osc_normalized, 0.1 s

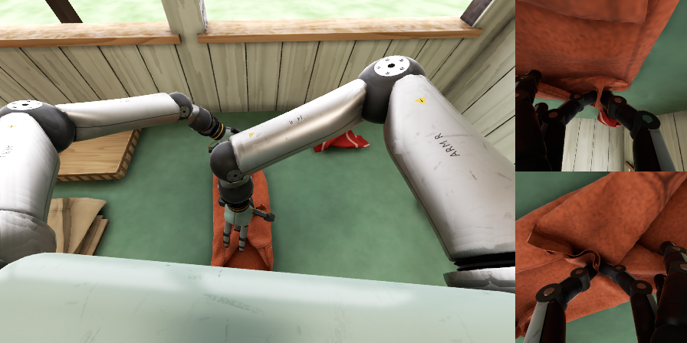R 324 70 41, -1 0 -100, -98 20 1, 0, tips 0 -13 145, 23 78 145, 0 4 147, -23 78 145. L 601 76 39, 8 -65 -76, 99 15 -2, 0, tips 0 7 145, 23 -78 145, 0 -11 146, -23 -78 145. Base. Head 5 57. Camera 125 7 652, 54 4 -84, 8 -100 0

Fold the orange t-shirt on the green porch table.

[0.000, 0.000, 0.000, 0.000, 0.000, 0.000, 1.00, 0.000, -0.052, 0.035, 0.000, 0.027, -0.017, 0.000, 0.063, 0.056, 0.000, 0.035, -0.014, 0.000, 0.000, 0.000, 0.000, 0.000, 0.000, 1.00, 0.000, 0.061, 0.035, 0.000, -0.031, -0.012, 0.000, -0.056, 0.057, 0.000, -0.025, -0.011, 0.000, 0.000, 0.000, 0.000, 0.000]
